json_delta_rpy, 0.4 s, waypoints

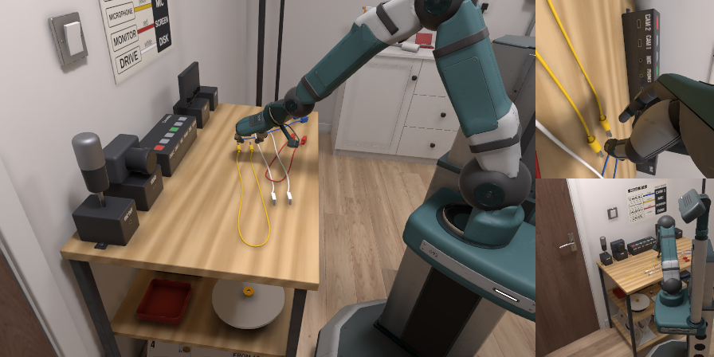R 142 -597 57, -41 -49 -77, 76 -65 1, 17, tips 15 24 124, 15 69 126, 6 43 74. Base. Camera 750 77 525, -60 -58 -55, -72 69 5

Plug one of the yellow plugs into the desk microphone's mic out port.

{"arm": {"position": {"x": 6.2, "y": -43.2, "z": -29.3}, "rotation": {"roll": 0.0, "pitch": -0.1, "yaw": -0.1}, "thumb": {"thumb_x": -0.1, "thumb_y": 0.1, "thumb_z": 0.0}, "index": {"index_x": -0.1, "index_y": -0.2, "index_z": 0.0}, "middle": {"middle_x": 0.0, "middle_y": 0.0, "middle_z": 0.1}}, "base": {"forward": 0.2, "left": 0.0, "turn_left": 0.0}}
